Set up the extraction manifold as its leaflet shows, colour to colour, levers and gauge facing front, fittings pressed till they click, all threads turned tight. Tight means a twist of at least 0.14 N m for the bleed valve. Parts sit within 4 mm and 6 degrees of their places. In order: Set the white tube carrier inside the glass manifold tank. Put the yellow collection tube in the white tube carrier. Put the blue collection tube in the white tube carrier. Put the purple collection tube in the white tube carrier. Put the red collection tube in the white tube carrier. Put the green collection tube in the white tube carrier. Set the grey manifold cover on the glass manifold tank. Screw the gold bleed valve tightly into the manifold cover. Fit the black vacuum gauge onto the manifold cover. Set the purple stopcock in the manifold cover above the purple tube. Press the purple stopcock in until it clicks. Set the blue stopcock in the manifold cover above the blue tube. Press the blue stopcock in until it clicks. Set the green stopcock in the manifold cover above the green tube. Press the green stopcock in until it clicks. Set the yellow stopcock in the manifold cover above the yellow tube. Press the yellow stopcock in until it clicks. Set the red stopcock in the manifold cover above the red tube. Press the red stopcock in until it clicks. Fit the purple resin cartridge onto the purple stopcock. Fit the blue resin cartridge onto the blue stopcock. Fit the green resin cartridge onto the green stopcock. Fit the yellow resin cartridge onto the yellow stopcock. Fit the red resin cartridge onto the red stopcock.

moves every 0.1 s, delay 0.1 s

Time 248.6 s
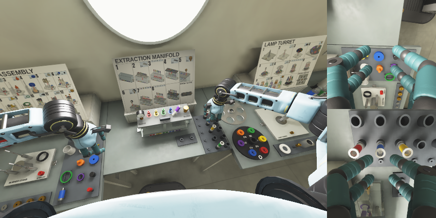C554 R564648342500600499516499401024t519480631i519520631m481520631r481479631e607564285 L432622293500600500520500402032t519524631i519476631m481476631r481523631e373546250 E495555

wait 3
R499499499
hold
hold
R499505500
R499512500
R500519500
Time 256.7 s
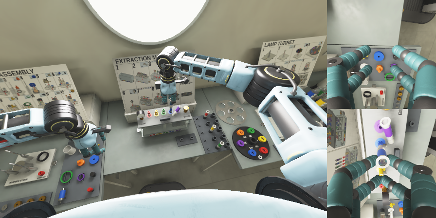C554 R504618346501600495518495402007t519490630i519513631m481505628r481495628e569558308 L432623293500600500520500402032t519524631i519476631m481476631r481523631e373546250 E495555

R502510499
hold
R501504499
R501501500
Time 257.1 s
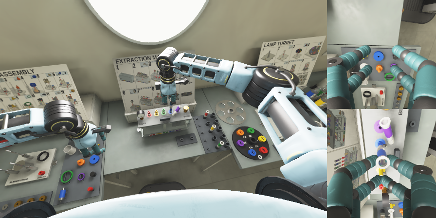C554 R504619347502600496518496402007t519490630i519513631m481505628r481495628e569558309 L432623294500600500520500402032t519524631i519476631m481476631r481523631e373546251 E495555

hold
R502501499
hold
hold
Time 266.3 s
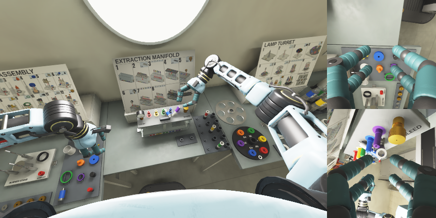C554 R524622347441568457569515429025t518480631i519521631m481521631r481479631e583572300 L432623293500600500520500402032t519524631i519476631m481476631r481523631e373546250 E495555

R491512490
R490513490
R490512491
R491510492
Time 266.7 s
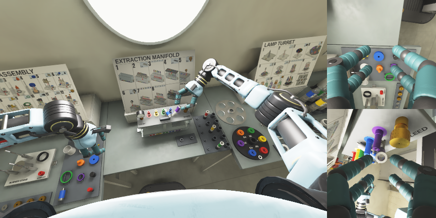C554 R521626345440568457569517430025t518480631i519521631m481521631r481479631e584574299 L432623293500600500520500402032t519524631i519476631m481476631r481523631e373546250 E495555

R494506494
hold
hold
hold
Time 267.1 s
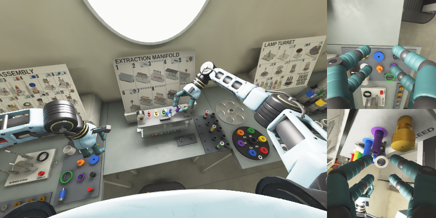C554 R519628344440568457569517430025t518480631i519521631m481521631r481479631e584575299 L432623293500600500520500402032t519524631i519476631m481476631r481523631e373546250 E495555

hold
Rt500505500i500495500m500495500r500506500
hold
Rt500505500i500495500m500495500
Rt500505500i500495500m500495500r500506500
Rt500505500i500495500m500495500r500506500
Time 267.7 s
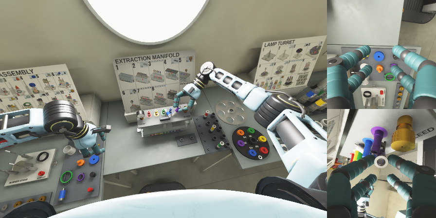C554 R519628344440568457569517430016t518484631i519516631m481516631r481484631e584575299 L432623293500600500520500402032t519524631i519476631m481476631r481523631e373546250 E495555

Rt500501500i500498500m500495500
Rt500505498i500492497m500493497r500507497
Rt500515493i500477489m500481490r500519489
Rt500523487i500466479m500471481r500529480
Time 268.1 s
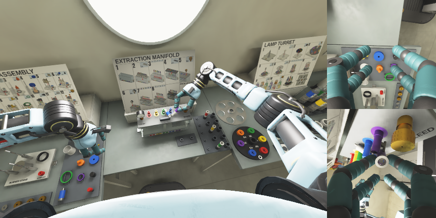C554 R519628344440568457569517430012t518486631i519515632m481511631r481490631e584575299 L432623293500600500520500402032t519524631i519476631m481476631r481523631e373546250 E495555

Rt500524486i500465477m500472480r500528480
Rt500524487i500464476m500472481
Rr500527481
hold
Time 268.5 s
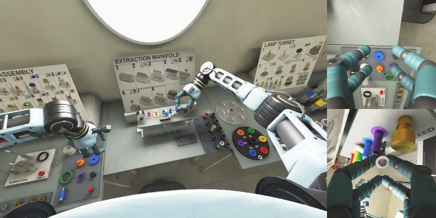C554 R519628344440568457569517430008t518489630i519513631m481505628r481496628e584575299 L432623293500600500520500402032t519524631i519476631m481476631r481523631e373546250 E495555

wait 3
R500494499
R500487499501501500500
R500478499502503497500
R499471498503506494500
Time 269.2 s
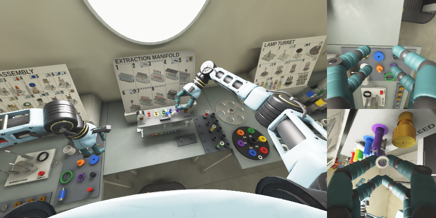C554 R519626344440568458569517430008t519489630i519513631m481505628r481496628e584575299 L432623293500600500520500402032t519524631i519476631m481476631r481523631e373546250 E495555

R497471499505510489500
R496475499507514485500
R495480500509517481500
R494484500509519480500t500522488i500463475
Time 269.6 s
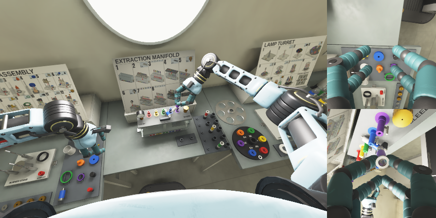C554 R518618344445577468563513423008t519489630i519513631m481505628r481496628e590570298 L432623293500600500520500402032t519524631i519476631m481476631r481523631e373546250 E495555

R494486501508519479500
R494488501507519478500
R494489502506518477500
R494491502505518477500
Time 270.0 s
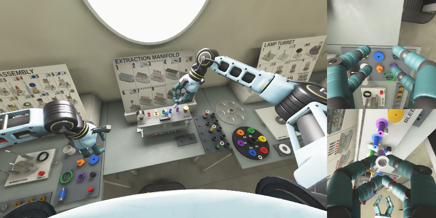C554 R516614345460590485548507413008t519489630i519513631m481505628r481496628e592565298 L432623293500600500520500402032t519524631i519476631m481476631r481523631e373546250 E495555

R494492503504517477500
R494494504503517477500
R495497504502517476500
R495501504501516476500
